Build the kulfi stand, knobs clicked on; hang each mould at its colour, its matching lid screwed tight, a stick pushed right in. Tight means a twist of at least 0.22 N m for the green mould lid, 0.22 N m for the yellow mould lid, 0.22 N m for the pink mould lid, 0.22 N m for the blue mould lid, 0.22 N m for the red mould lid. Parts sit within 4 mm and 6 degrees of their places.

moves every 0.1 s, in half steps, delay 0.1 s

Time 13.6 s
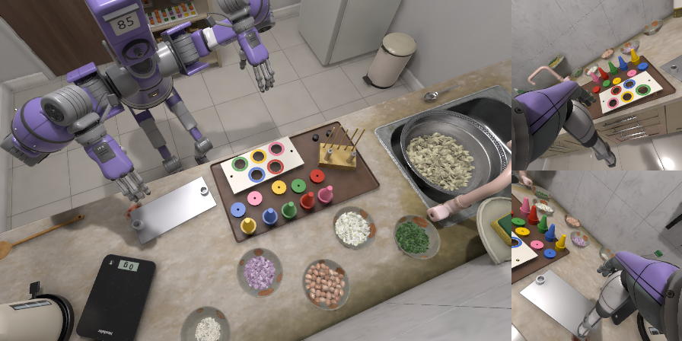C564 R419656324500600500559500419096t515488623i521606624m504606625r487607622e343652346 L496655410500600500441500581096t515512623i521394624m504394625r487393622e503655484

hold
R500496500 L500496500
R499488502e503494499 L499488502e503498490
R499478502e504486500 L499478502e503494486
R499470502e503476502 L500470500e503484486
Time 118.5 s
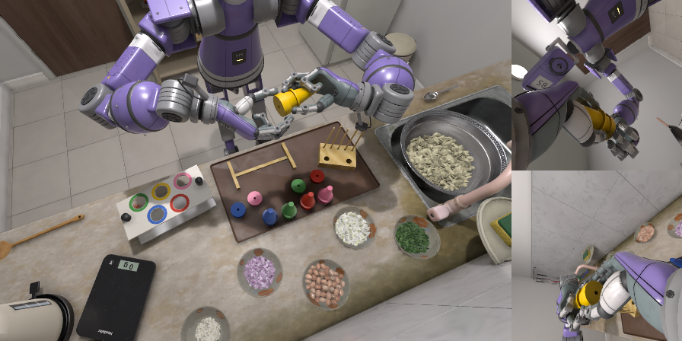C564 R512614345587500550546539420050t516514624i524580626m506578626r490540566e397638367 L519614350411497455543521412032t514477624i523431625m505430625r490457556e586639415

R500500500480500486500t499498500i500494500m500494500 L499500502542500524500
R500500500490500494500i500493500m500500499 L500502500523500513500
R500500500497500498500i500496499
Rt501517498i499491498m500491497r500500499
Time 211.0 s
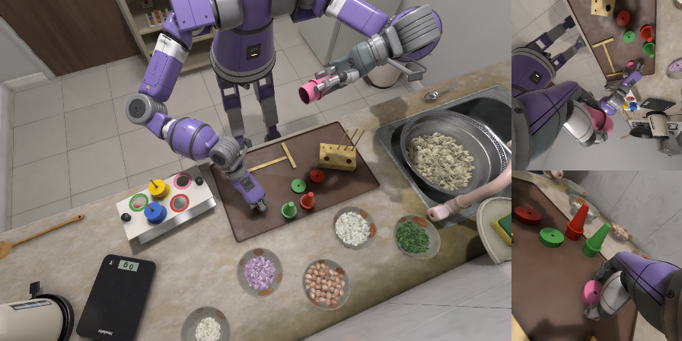C564 R497709327500600500565500424047t515514625i523576626m506576626r490540566e414661381 L532614357412503453521414454033t516478624i524430625m507429625r490457556e602632423

Rt500502500i500499499m500498499
Rt501515498i500495498m500493498r500500499
Rt502527495i499489498m500488497r500500497
Rt503533492i499485497m499485496
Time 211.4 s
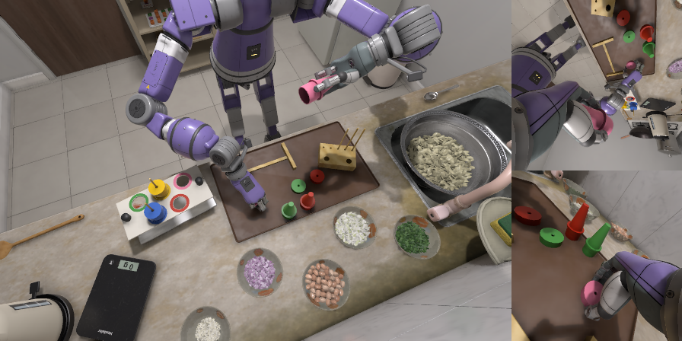C564 R497709327500600500565500424044t515515624i524573625m506574625r490540565e414661381 L532614357412503453521414454033t516478624i524430625m507429625r490457556e602632423

Rm499485495r500500497
Rt503532492i498483496m499483495r500500497
R500494500 L500498500503500502500
R500484500r500500497 L500498500507500504500
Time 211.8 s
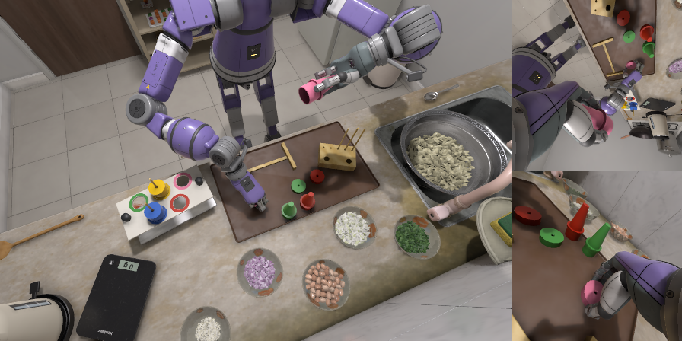C564 R497709327500600500565500424042t515516624i524573625m505573625r490540561e414661381 L532614357412503453521414454033t516478624i524430625m507429625r490457556e602632423

R500468500501500498500t502525494i498487497m500488496 L500500500514500508500
R501454503503502495500t502524495i498488497r500501497 L501500498521500512500
R504436505508504486500e485474494 L501500498526500515500
R507420508513506477500r500501498 L498502499529500517500
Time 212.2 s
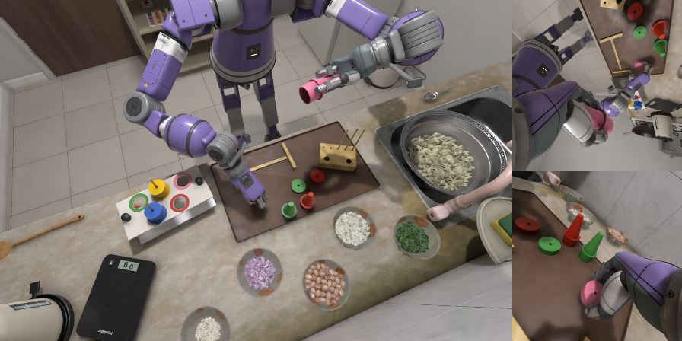C564 R497701327504600502564499423042t515515624i524573625m505573625r490541558e413659380 L532614357412503453527422444033t516478624i524430625m507429625r490457556e601632422

R506410510519508467500t502526494r500501498 L500502500531500518500
R509404517526510459500t502524495m501489497 L500500500531500518500
R511404518528512456500t502527494i499487497m501487496r500501499 L500500500529500517500
R511402518529512454500t502530493i498485497m500486496 L500500500531500518500
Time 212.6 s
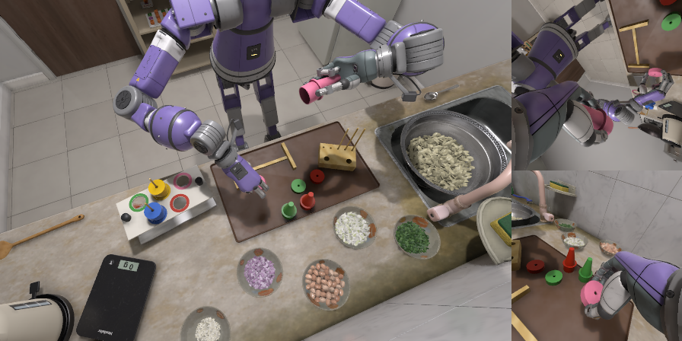C564 R500681331529594515558495419043t515515624i524573625m506573625r490542556e409653380 L532614357411502454536441428033t516478624i524430625m507429625r490457556e599634420

R511406518530510455500t502533491i498484496m499484494 L500500500531500518500
R513406517530508455500 L500500500531502518500
R515406518530508455500 L500502500531500518500
R515408518530506455500i498483496e492496507 L500502500529500517500
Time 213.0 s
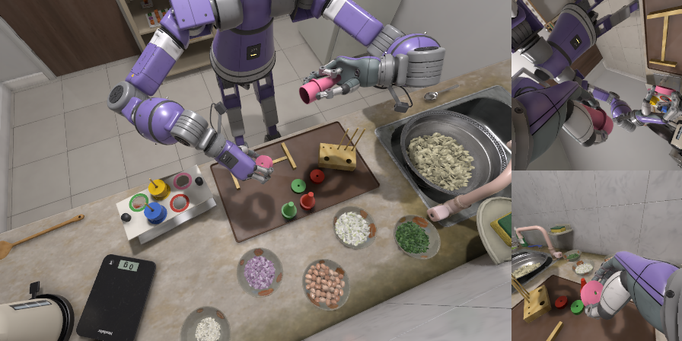C564 R504659335560574531550495413042t515516624i524573625m505573625r490543556e405651382 L532614357411501455542465416033t516478624i524430625m507429625r490457556e598637419

R514406520532504456500t503529493i498485496m501486495 L500500500531500518500
R512408519532504456500t503531492i498484496m501485495 L498500499530500520500
R515410518534502457500t503530493i498485497 L501502498531500518500
R519408520534500457500t503532492i498484496 L500500500531500518500
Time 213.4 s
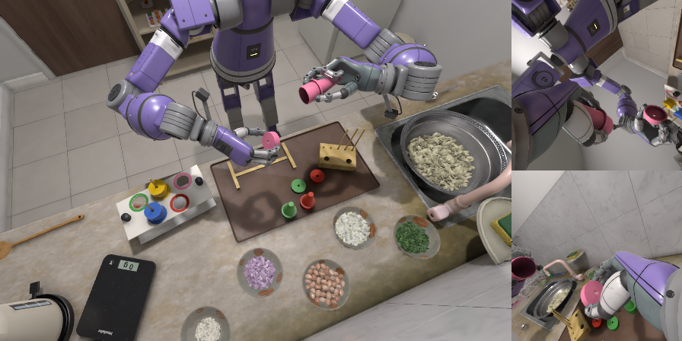C564 R507638340581541542546501411042t515516624i524572625m507573625r490543556e404651383 L532614356411499454545491411033t516478624i524430625m507429625r490457556e597640420

R520414521530498460500t502524495i498488497m499488496r500501500 L500500500529500517500
R520426521527498465500t502527494i498487497m499487496 L500502500529500517500
R521440519522498473500t502525495i498488497m500488496 L500500500531500518500
R521460516514498483500t502524495 L500500500530500520500t502471491
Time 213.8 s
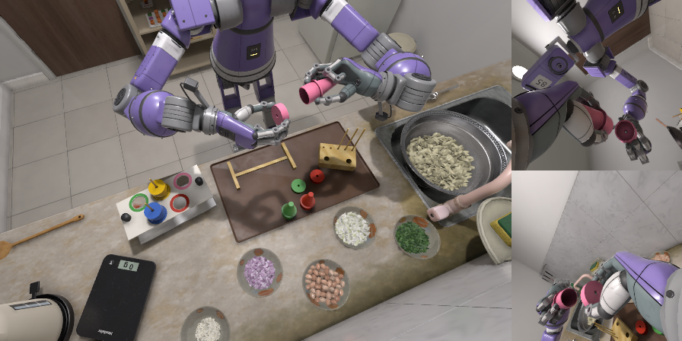C564 R512619344587508548548507412042t515515624i524573625m506573625r490544556e407654382 L532614356411499454545517412033t516478624i524430625m507429625r490457556e596644421

R516478512509498489500 L500500500530500520500
R510492506503500495500 L500502500531500518500
R507498504 L499500502531500518500
L499500502531500518500
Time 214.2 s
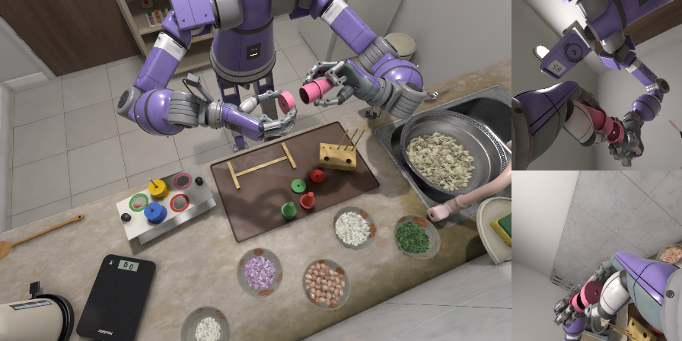C564 R515614346587499549549509413043t515515624i524572625m507573625r490544556e410655381 L532614356411497454540544420033t515478624i524430625m507429625r490457556e596649423

L500502500531500518500
L500502500529500517500
L500500500526500515500
L500500500523500513500
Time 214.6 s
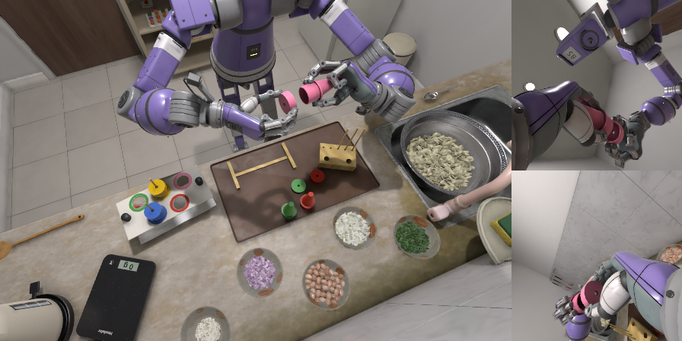C564 R515614347587500549549508413043t515515624i524572625m507573625r490544556e410655380 L532614356412497453534565432033t515478624i524430625m507429625r490457556e597654426

L500500500515500511500
L500500500509500508500
hold
hold
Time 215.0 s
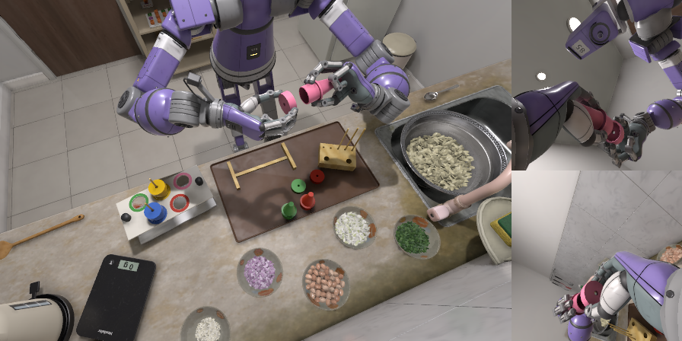C564 R515614347587500549549508413043t515515624i524572625m507573625r490544556e410655380 L532614356412495453529574440033t515478624i524430625m507429625r490457556e597657428

hold
R509500505499498502500 L499502502499496502500
R519500511497498505500 L499502502497494505500
R528500516
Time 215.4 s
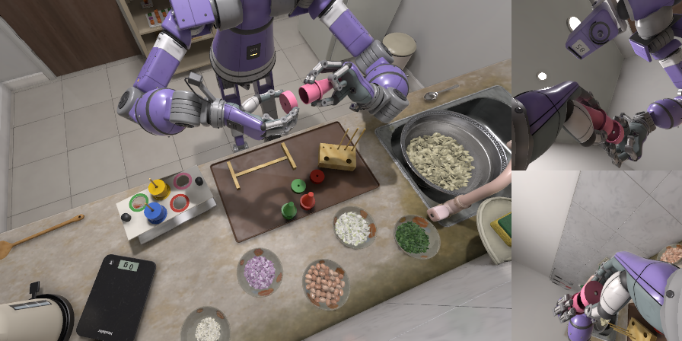C564 R516614347587501550550509414043t515515624i524572625m507573625r490544556e410655380 L532614357413494451529574440033t515478624i524430625m507429625r490457556e597657429

R529500517
R524500514
R521500512
R516500509 L499500502
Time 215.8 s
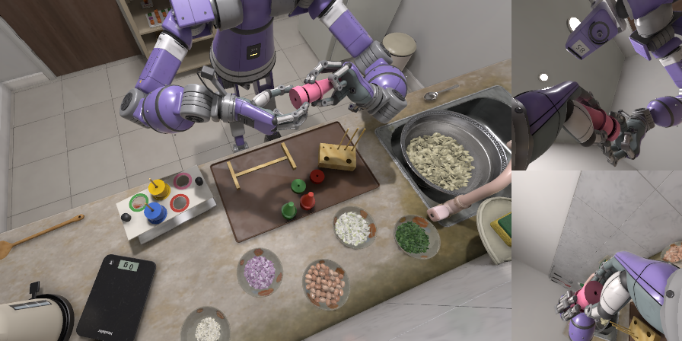C564 R522614350587502550550508414043t515515624i524572625m507573625r490544556e413654378 L532614357413493451528574439033t515478624i524430625m507429625r490457556e597658430

R510500506502500501500 L499500502498500499500
R505500503507500504500 L500500500488500493500
R502500501514500508500 L501500498472500484500
R500502500523500513500t504524495i499489498e494474490 L499500497457500475500
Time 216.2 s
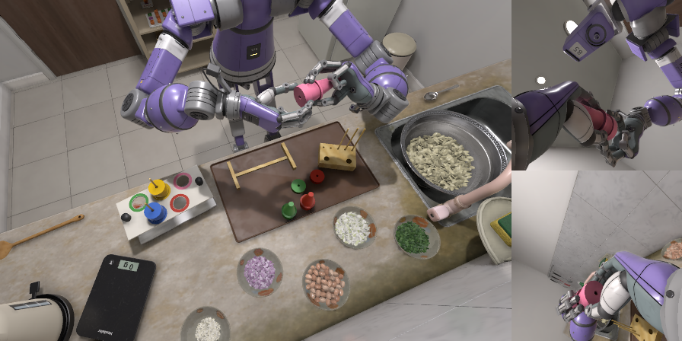C564 R524614352587502550549512414043t514515624i524572625m507573625r490544556e414653377 L532614357413493451531569435033t515478624i524430625m507429625r490457556e596658429

R500502500528500516500 L499500497444500468500
R500500500529500517500 L500498500440500463500
R501500503531500518500 L500498500439500462500
R501500503531500518500 L500498500438500464500
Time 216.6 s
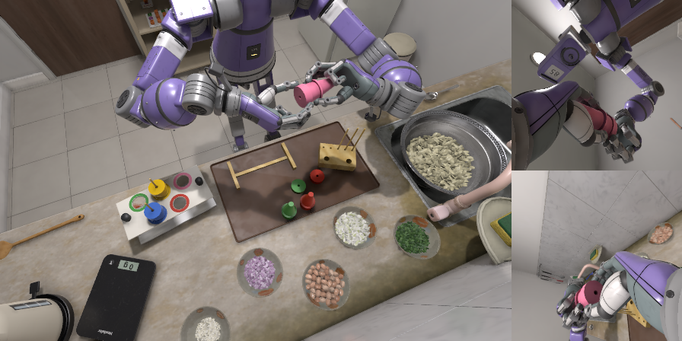C564 R524614352586502550547535419043t516515624i524573625m507573625r490544556e414648375 L532614357412494454543528414033t515478624i524430625m507429625r490457556e596650423

R500500500531498518500 L500498500438500464500
R500500500530498520500 L501498498439500462500
R502500501530500520500 L501500498439500462500
R502500501531500518500 L500498500438500464500
